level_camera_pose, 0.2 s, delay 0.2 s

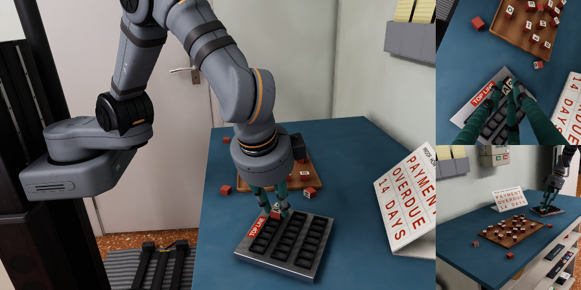R 89 379 539, 20 90 38, 44 -43 79, 26. Base. Camera 424, -4 39 92, 100 9 0
R522595385520590538544457579026 B500500500

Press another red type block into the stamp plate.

R522598385520590538544457579000
